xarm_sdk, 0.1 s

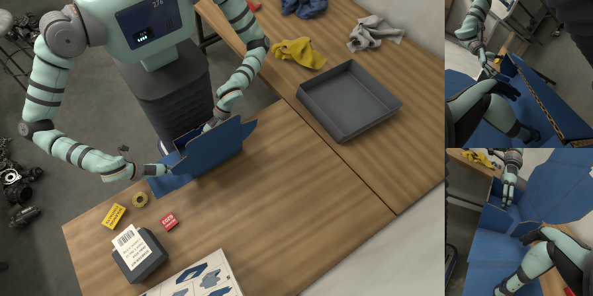R 367 -205 873, -17 18 -97, 55 83 6, 81, tips 13 -11 103, 18 90 104, 3 90 105. L 352 15 872, 18 -1 -98, -7 100 -3, 67, tips 13 1 104, 18 -79 105, 3 -79 105. Base. Camera 791 -159 1710, -41 19 -89, 53 84 -6
right.set_servo_cartesian([367.4, -204.5, 872.9, 176.7, -13.8, 147.5])
right.set_gripper_position(850)
right.move_thumb(13.1, -10.7, 102.8)
right.move_index(17.6, 89.7, 104.0)
right.move_middle(3.3, 90.0, 104.7)
left.set_servo_cartesian([352.4, 15.0, 872.4, -178.5, 10.3, -175.8])
left.set_gripper_position(710)
left.move_thumb(12.7, 0.7, 104.2)
left.move_index(17.7, -79.4, 105.4)
left.move_middle(3.3, -79.1, 105.4)
base.move(0.0, 0.0, 0.0)

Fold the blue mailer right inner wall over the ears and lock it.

right.set_servo_cartesian([369.2, -205.4, 870.3, 178.3, -11.3, 148.7])
right.set_gripper_position(844)
right.move_thumb(13.2, -10.9, 102.8)
right.move_index(17.7, 90.3, 103.9)
right.move_middle(3.3, 89.8, 104.7)
left.set_servo_cartesian([371.8, 22.5, 864.7, -178.2, 14.3, -171.5])
left.set_gripper_position(708)
left.move_thumb(12.8, -0.2, 104.2)
left.move_index(17.7, -79.5, 105.4)
left.move_middle(3.4, -78.6, 105.4)
base.move(0.0, -0.1, 0.0)
